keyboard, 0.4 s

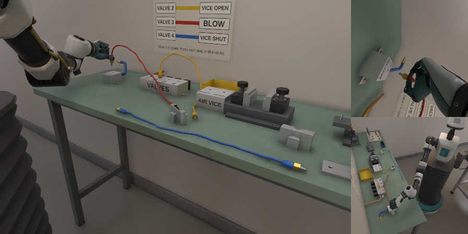R -288 208 1136, 79 35 50, -52 -5 85, 1, tips 18 35 106, 19 57 108, 6 45 63, -10 43 56, -22 42 51. Base. Camera 1181, 0 41 91, 100 0 0

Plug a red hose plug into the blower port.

> d1 f22 k1 q1 l1 x1
